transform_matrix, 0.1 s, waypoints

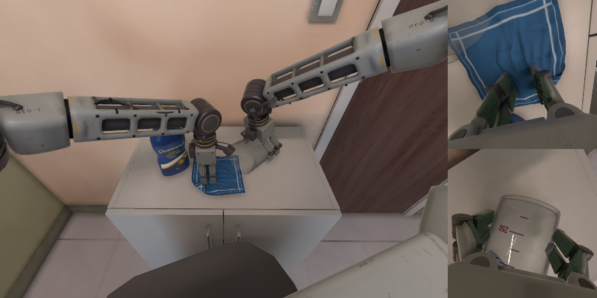R 548 -331 48, 10 -26 -96, -93 -36 0, 103. L 517 -121 19, 0 0 -100, -97 26 0, 38. Camera 103 -30 542, 68 -24 -70, -33 -94 0
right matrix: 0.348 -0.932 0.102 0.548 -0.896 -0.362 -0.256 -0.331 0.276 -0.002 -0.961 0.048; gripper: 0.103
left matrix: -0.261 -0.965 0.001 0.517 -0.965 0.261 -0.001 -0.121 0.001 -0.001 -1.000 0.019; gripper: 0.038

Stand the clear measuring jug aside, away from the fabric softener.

right matrix: 0.347 -0.932 0.103 0.557 -0.896 -0.362 -0.256 -0.354 0.276 -0.004 -0.961 0.076; gripper: 0.094
left matrix: -0.274 -0.962 0.004 0.517 -0.962 0.274 0.003 -0.120 -0.004 -0.003 -1.000 0.017
